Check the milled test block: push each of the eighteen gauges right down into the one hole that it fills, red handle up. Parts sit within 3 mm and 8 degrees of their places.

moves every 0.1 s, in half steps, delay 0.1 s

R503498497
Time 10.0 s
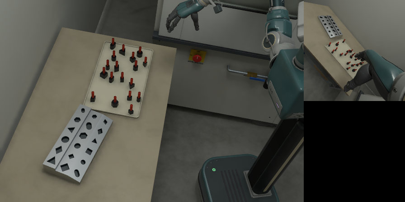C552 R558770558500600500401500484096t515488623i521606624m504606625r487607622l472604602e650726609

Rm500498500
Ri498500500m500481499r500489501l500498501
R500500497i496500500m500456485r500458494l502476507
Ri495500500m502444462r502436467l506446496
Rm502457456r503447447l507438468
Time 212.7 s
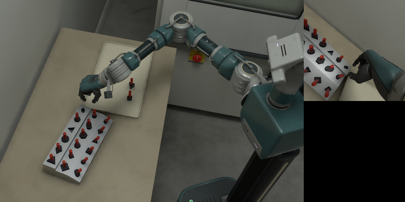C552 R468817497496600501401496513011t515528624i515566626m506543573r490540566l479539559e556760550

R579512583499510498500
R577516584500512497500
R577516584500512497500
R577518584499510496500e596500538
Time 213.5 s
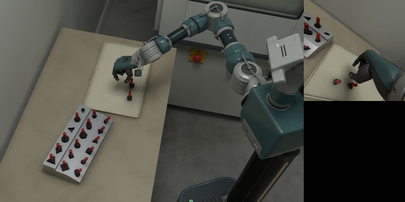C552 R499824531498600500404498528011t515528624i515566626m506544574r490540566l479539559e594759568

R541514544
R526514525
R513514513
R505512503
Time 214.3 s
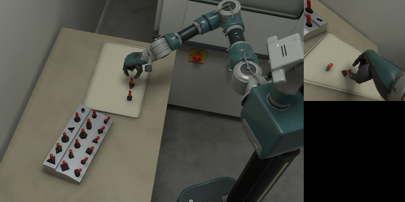C552 R508829541498600500404498529011t515528624i515566626m506544574r490540566l479539559e605757569

hold
hold
Re503524500
Re503524500
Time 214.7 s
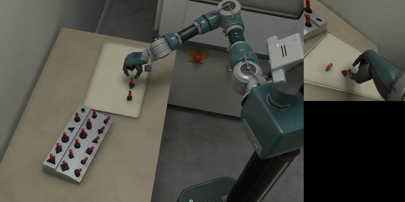C552 R508829541498600500405499530011t515528624i515566626m506544574r490540566l479539559e605757569

R502500499
hold
R502506499
R504516499502500499500
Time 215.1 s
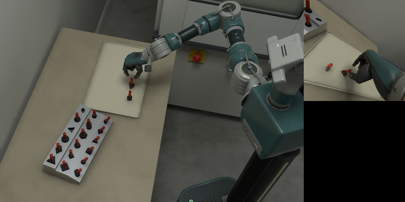C552 R508829541498600500405499530011t515528624i515566626m506544574r490540566l479539559e605759569

R504528499
R503536497
R502534499
R502524499
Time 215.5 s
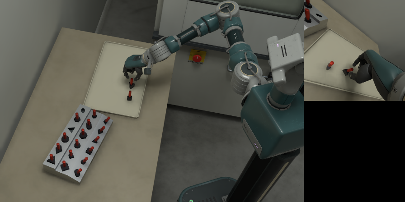C552 R509834541499600500405499530011t515528624i515566626m506544574r490540566l479539559e604759569

R502512499
hold
R502500499
R502500499
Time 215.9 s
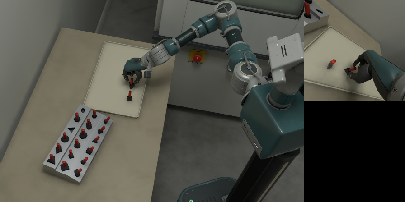C552 R509838541499600500405499530011t515528624i515566626m506544574r490540566l479539559e602759569

hold
Rt500504500i501494500
hold
Rt500504500i501494500
Rt500504500i501494500
Rt500504500i501494500
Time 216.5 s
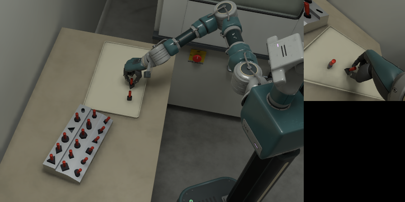C552 R509838541499600500405499530005t515532624i516560626m506544574r490540566l479539559e602759569

Rt500504500i501494500
Rt500502499i500496498
Rt500505498i500493497m500500498r500501498l500501498
R502496499m500500497r500500497
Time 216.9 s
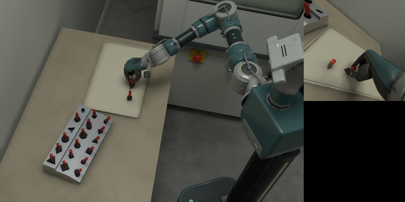C552 R509838541499600500405499530002t515533625i516557627m506544574r490540566l479539559e602759569

R502490499t501508498i501493498m500500497l501500497
R500482497m500500497r500500497l500500498
R501476494m500500497r500500497l500500498
R492472484500498500500
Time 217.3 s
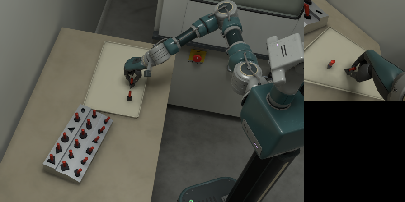C552 R509836541499600500405499530001t515534624i516556626m506544571r490540563l479539556e603759569

R479472468t501506499m500500497r500501498l500501498
R463472452500496500500
R452468438500494500500
R443464428500490500500
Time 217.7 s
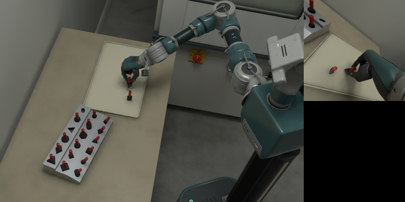C552 R505831536499600500404499528002t515534625i516556626m506544567r490541560l478540554e598759569

R437462420500486500500
R433462415500482500500
R432462414500480500500
R433460415500482500500e414496465
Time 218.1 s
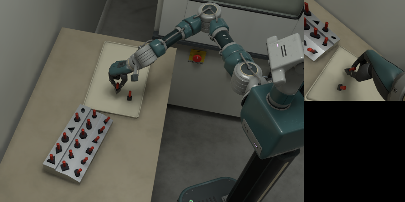C552 R491823520499600500402499519002t515533625i516556626m506544567r490541560l478540554e582760565

R434460417500482500500
R433462415498482501500
R434466414498482501500t501507498m500500499r499501499
R433466415500482503500
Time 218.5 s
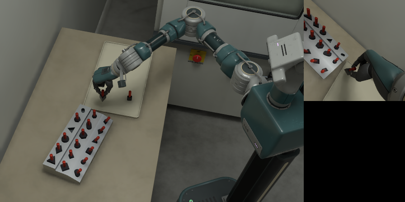C552 R477816503500600500400500506002t515533625i516556626m506544567r490541560l478540554e565760556

R432470414501480502500
R433478415500482500500
R434488414498484501500
R442502423500486503500
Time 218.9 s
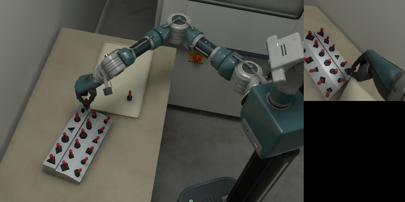C552 R462810486500600500400500492002t515534625i516556626m506544566r490542559l478541554e549760543

R454518437500490503500
R467532457501494502500
R481542474
R493540488e488482482
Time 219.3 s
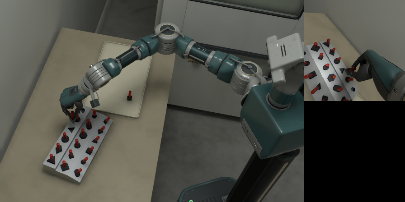C552 R451814472500600500401500485002t515534625i516556626m506544566r490542559l478541554e539762531

R499530496498500501500e491474489
R502514499e496488495
R504512499e502508499
hold
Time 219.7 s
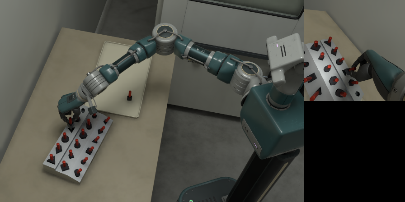C552 R450821471500600500401500484002t515534625i516556626m506544566r490542559l478541554e538759528

hold
R504500499
hold
hold
hold
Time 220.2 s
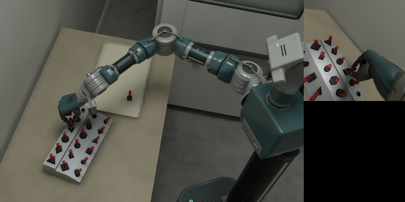C552 R450821471500600499401500484002t515534625i516556626m506544566r490542559l478541554e538760529

R503504497500502497500
R503510497499504496500
R502512496
R502510499
R503510500
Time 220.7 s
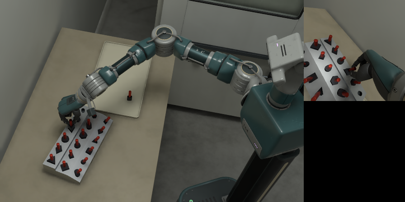C552 R450823471502600499401502486002t515534625i516556626m506544566r490542559l478541554e537761527

R503512500
R504512499
R503510497
hold
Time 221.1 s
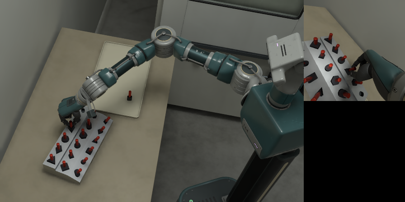C552 R450826471502600499401502486002t515534625i516556626m506544566r490542559l478541554e537762527

hold
hold
R503504500
R503510500
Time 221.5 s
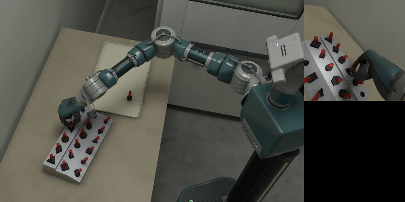C552 R450827471502600499401501486002t515534625i516556626m506544566r490542559l478541554e537762527

R504510499
R503506497
hold
hold
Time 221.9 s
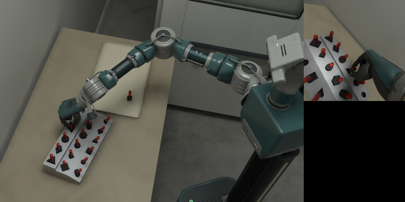C552 R450829471502600499401501486002t515534625i516556626m506544566r490542559l478541554e537763527

Rt500505499i501495499
Rt500502500i500498500
R503498500t500499500i500501500
Rt500499500
Rt500498499i500502499
R503496497t500498500i499503500
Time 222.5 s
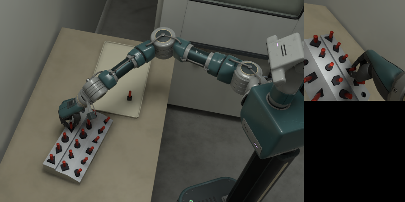C552 R450829471502600499401502486004t515532625i516558626m506544566r490542559l478541554e537763527

R503488497t500494500i499508500m500500501r500500501l500500501
R503476497t500496500m500500502r500500502l500499502
R503462500t500498500l501498503
R505452503m500500502r500500502l501499504
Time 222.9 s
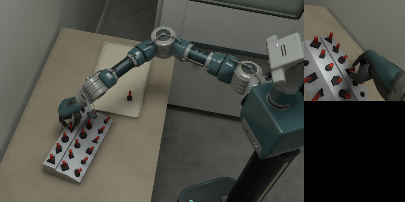C552 R450826471502600499401502486012t515527625i515564626m506544567r490542560l478540555e537762527

R517454512500498500500m500500502r500500502l501499503
R533464525500496500500m500500502r500500502
R550476545500490500500m500500502r500500502l500500502
R565486558500482500500m500500502r500500502
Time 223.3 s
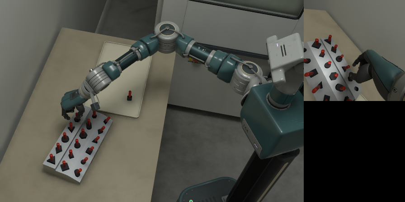C552 R454818475501600499401501484012t515528625i515566626m507544570r490542563l479539559e540760532

R576498567500472500500m500500502
R583504572501464502500m500500502r500499501e577498581
R585510575501462502500m500500502r500499501
R587512574500460500500m500500502
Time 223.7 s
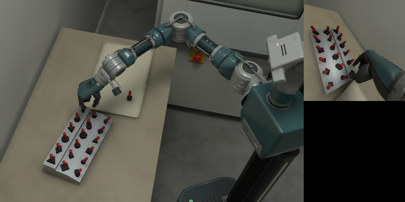C552 R469817489500600500407500464012t515528625i515566626m507544572r490541565l478539560e554759548

R587516574499460498500r500499501
R585516572500460500500m500500501
R585518572500460500500
R584518574498462501500e585502537
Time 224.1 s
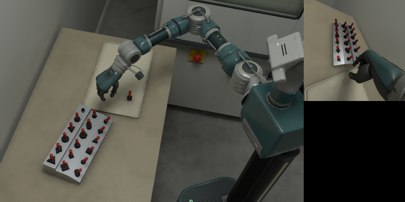C552 R487821504499600501420500440012t515528625i515566626m507544574r490540566l479539560e572760561

R578518570500468500500e580504528
R572518562500476500500e569502524
R559516550499486498500
R545514538499494498500
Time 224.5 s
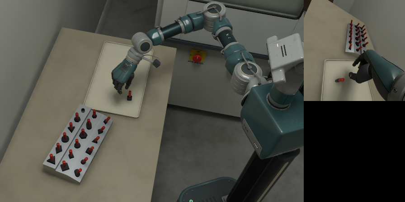C552 R502825518498600500434499425012t515528625i515566626m507544574r490540566l479539560e589760567

R529514523
R516514510
R506512501
R502508499
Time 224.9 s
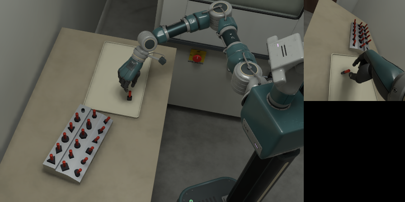C552 R507828523499600500435499424012t515528625i515566626m507544574r490540566l479539560e596759568

hold
hold
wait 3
R504510499500498500500
R504522499
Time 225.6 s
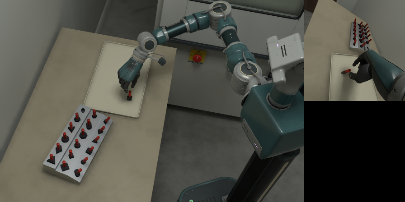C552 R507829523499600500435499424012t515528625i515566626m507544574r490540566l479539560e596759568

R504534499
R502536499
R503530500
R502518499
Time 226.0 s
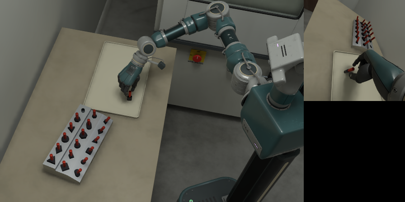C552 R507836523499600500436499423012t515528625i515566626m507544574r490540566l479539560e594759568

R503508497
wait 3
R503498497
hold
hold
R503498497
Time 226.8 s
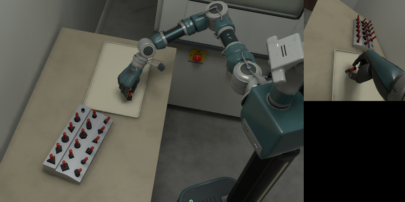C552 R507838523499600500436499423012t515528625i515566626m507544574r490540566l479539560e593759568

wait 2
Rt500504500i500495500
Rt500506500i500493500
Ri501493500
Rt500505500i501493500
Rt500505500i501493500
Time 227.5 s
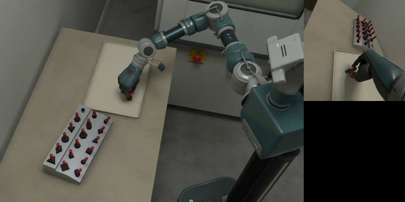C552 R507837523499600500436499423004t515533625i515560626m507544574r490540566l479539560e593759568

Rt500501499i500495499
Rt501505498i501494497m500500499r500500499l500500499
Rt501506498i501494497m500500497r500500497l501500497
Rt501509498i501494498
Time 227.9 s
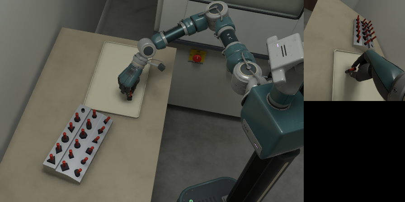C552 R507837523499600500436499423002t515533625i516556626m507544574r490540566l478539560e593759568

R503494497m500500497r500500497
R503486497t501507498i501493498m500500497r500500497l500500498
R502476499
R500470497
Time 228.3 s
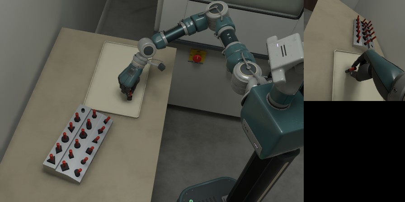C552 R507837523499600500436499423001t515535624i516557626m507544570r490540562l479539557e593759568

R490460490500506500500m500500498r500501499l500501499
R476454483500512500500
R461458475500522500500
R455466470500532500500
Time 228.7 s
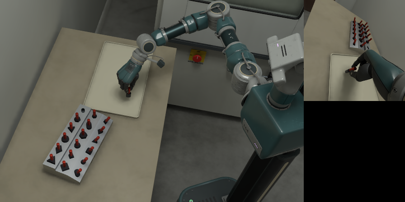C552 R505829521499600500433499426001t515534624i516557626m507544568r490541561l478540555e593759568

R455476470500538500500
R461484475500538500500
R467488478500538500500
R469488479500538500500
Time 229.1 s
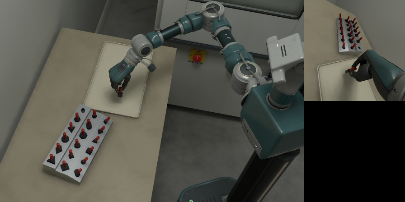C552 R496824516500600499417499444001t515534624i516557626m507544567r490541560l478540555e587759566

R471490480500540500500
R471492480501540502500
R471492480501538502500
R471492480500538500500
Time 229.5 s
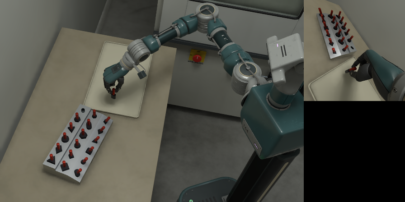C552 R489822512500600500405500469001t515534624i516557626m507544567r490541560l478540555e581760564

R469492479500540500500e458500483
R468492480501540502500e452498480
R469492479501538502500e453498477
R471494480500538500500e450502474
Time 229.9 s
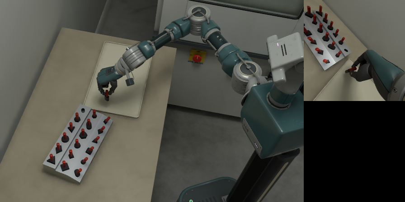C552 R482821508500600500400500496001t515534624i516557626m507544567r490541560l478540555e572760560

R471492480500538500500e450500471
R468492480500538500500
R465492477501538502500
R461494475501538502500
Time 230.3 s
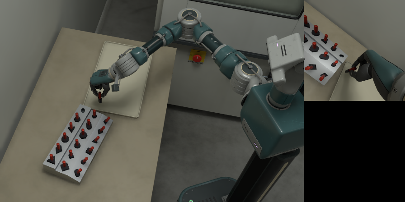C552 R475820504500600499403500523001t515534624i516557626m507544567r490541560l478540555e562760554

R453492468502536499500
R448492465502532499500
R452494467500522500500
R464498475
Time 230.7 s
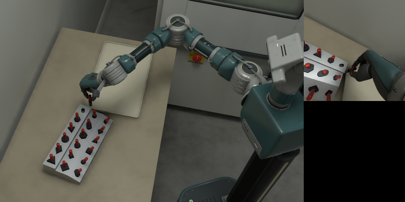C552 R465819499500600500412500547001t515534624i516557626m507544567r490541560l478540555e549761543

R480506488501504502500
R493510495
R500510497
R503506497
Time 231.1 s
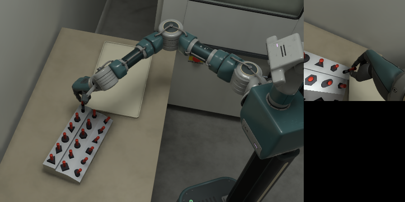C552 R459820496500600500415500552001t515534624i516557626m507544567r490541560l478540555e544762537

hold
hold
hold
R502498499
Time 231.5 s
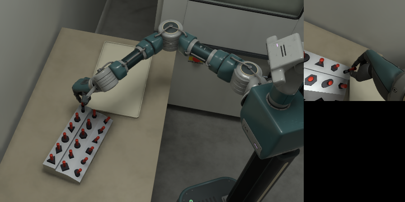C552 R459821495500600500415500552001t515534624i516557626m507544567r490541560l478540555e544762537

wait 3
R503504497500506500500
R503510497500512500500e489500486
R502512499500510500500e490496488
R502510499e494500492
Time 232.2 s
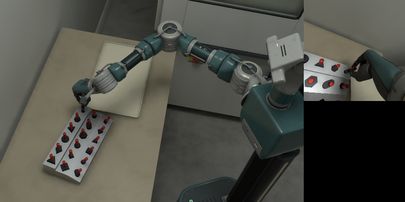C552 R459823495500600500417500556001t515534624i516557626m507544567r490541560l478540555e543762536

R503510500
R504512499
R503510500
R502510499
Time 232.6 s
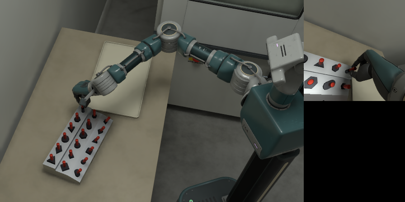C552 R459826495500600500418500557001t515534624i516557626m507544567r490541560l478540555e542762536

hold
hold
R503498497
hold
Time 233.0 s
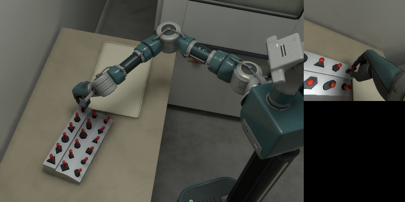C552 R459827495500600500418500557001t515534624i516557626m507544567r490541560l478540555e542763535

hold
R504504499
R504510499
R503510500
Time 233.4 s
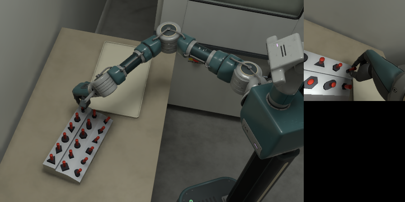C552 R459828495500600500418500557001t515534624i516557626m507544567r490541560l478540555e542763535

R502506499
hold
hold
Rt501505499i501495499r500501499l500500499
R502498499t500502500i500498500r500500499l500500499
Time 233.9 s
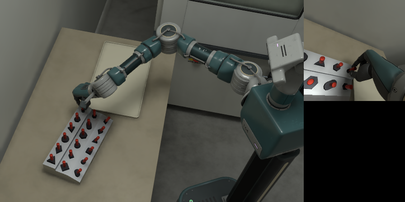C552 R459829495500600500418500557002t515534625i516557626m507544567r490541560l478540554e542764535

Rt500499500i500501500r500499500l500500501
Rt500499500r500499501l500500501
Rt500498499i500502499r500500501
R504496499t500498500i499503500
R504488499t500494500i499508500m500500501r500500501
R503476500t500495500i499507500m500500502r500500502l501500502
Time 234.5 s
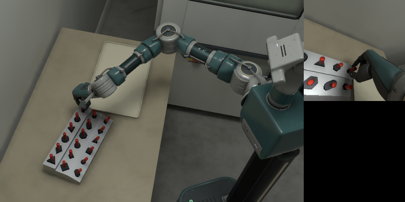C552 R459829495500600500418500557005t514532624i516559626m507544567r490541561l478540555e542764535

R502464499t501498500m500501503r500499503l501499503
R502454499m499501503r500500502
R503456497m499500502r500500502l500500502
R503466500m500500502r500500502l500500502
